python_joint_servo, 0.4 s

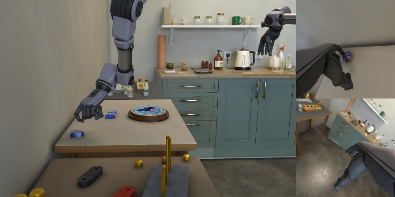R joints -32 43 136 16 -63 34, 344 -357 303, 0 0 -100, 100 0 0, 96, tips 15 -12 123, 26 105 124, 5 106 125, -16 106 122, -40 102 103. L joints -52 25 87 -3 -65 151, -64 530 45, 0 0 -100, 68 -73 0, 30, tips 15 -15 109, 24 -77 110, 5 -44 74, -11 -40 66, -27 -38 59. Torso joints 742. Base. Camera -1198 334 375, 98 -4 -20, -4 -100 0
right.servo_j([-0.555, 0.759, 2.377, 0.285, -1.096, 0.592])
right.gripper.move(0.096)
right.move_thumb(0.015, -0.012, 0.123)
right.move_index(0.026, 0.105, 0.124)
right.move_middle(0.005, 0.106, 0.125)
right.move_ring(-0.016, 0.106, 0.122)
right.move_little(-0.040, 0.102, 0.103)
left.servo_j([-0.906, 0.439, 1.526, -0.060, -1.139, 2.636])
left.gripper.move(0.030)
left.move_thumb(0.015, -0.015, 0.109)
left.move_index(0.024, -0.077, 0.110)
left.move_middle(0.005, -0.044, 0.074)
left.move_ring(-0.011, -0.040, 0.066)
left.move_little(-0.027, -0.038, 0.059)
torso.move(0.742)
base.move(0.000, 0.000, 0.000)

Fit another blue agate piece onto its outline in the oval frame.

right.servo_j([-0.556, 0.761, 2.377, 0.284, -1.096, 0.593])
left.servo_j([-0.894, 0.558, 1.391, 0.263, -1.098, 2.754])
left.gripper.move(0.031)
left.move_middle(0.005, -0.043, 0.074)
left.move_ring(-0.011, -0.040, 0.067)
left.move_little(-0.027, -0.038, 0.060)
